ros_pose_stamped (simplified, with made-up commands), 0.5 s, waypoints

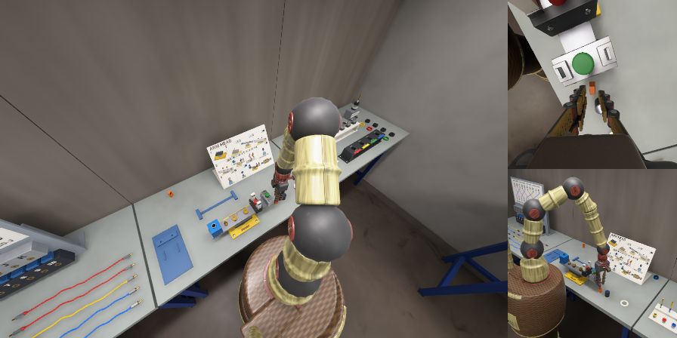R 381 -247 939, 0 0 -100, 95 -32 0, 25. Base. Camera 39 146 1823, 52 -34 -78, -55 -84 0
pose: {position: {x: 0.3810, y: -0.2467, z: 0.9393}, orientation: {x: -0.812, y: -0.584, z: 0.000, w: 0.000}}
gripper: {position: 0.0250}
base: {forward: 0.0000, left: 0.0000, turn_left: 0.000}

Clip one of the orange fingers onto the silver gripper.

pose: {position: {x: 0.3806, y: -0.2461, z: 0.8947}, orientation: {x: -0.812, y: -0.584, z: 0.000, w: 0.000}}
